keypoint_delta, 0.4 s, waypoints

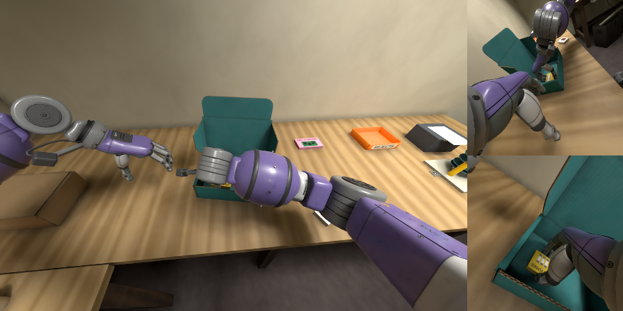R -47 450 320, 0 100 0, 9 0 100, 40, tips 15 16 124, 21 71 125, 4 71 125, -12 70 122. L -236 347 271, 2 100 0, -94 2 -34, 90, tips 15 6 124, 21 -99 125, 4 -99 125, -12 -100 121. Base. Head 0 46. Camera 475, 0 72 69, 100 0 0

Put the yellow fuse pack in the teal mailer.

R500504501500500496500500505t500499500i500501500m500501500r500502500 L497500498491497493495503507t500500500i501499500m500500500r500500500 B500500500 E500500
